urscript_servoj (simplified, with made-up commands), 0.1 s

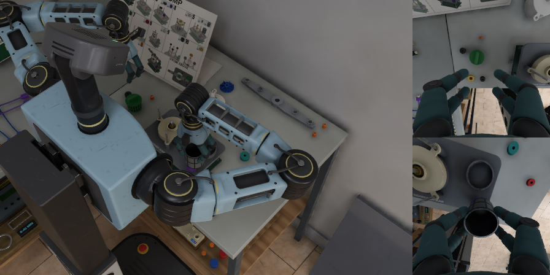R joints 81 36 -81 136 -93 98 -6, 284 -70 173, 0 0 -100, 28 -96 0, 40, tips 19 -28 131, 19 28 131, -19 28 131, -19 -28 131. L joints 111 83 -104 135 -83 93 -38, 342 285 202, 0 0 -100, 0 -100 0, 42, tips 18 29 131, 19 -29 131, -19 -29 131, -19 29 131. Torso joints 749. Base. Camera -217 -598 1230, 43 41 -81, 69 -72 0
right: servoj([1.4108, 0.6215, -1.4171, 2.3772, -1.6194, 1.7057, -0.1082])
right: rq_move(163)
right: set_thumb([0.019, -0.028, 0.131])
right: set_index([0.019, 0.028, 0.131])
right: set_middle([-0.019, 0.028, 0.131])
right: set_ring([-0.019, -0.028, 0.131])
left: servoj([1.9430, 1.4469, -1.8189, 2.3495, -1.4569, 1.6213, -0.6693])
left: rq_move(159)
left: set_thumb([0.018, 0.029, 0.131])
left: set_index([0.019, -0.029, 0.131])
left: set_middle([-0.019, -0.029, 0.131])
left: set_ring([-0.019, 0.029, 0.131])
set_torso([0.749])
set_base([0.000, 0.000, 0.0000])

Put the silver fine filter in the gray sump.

right: servoj([1.4093, 0.6211, -1.4187, 2.3616, -1.6201, 1.7040, -0.1229])
right: rq_move(197)
right: set_thumb([0.019, -0.018, 0.128])
right: set_index([0.019, 0.013, 0.127])
right: set_middle([-0.019, 0.013, 0.127])
right: set_ring([-0.019, -0.014, 0.127])
left: servoj([1.9380, 1.4346, -1.8227, 2.3317, -1.4582, 1.6162, -0.6758])
left: rq_move(160)
left: set_ring([-0.019, 0.028, 0.132])
set_base([0.019, 0.002, 0.0001])
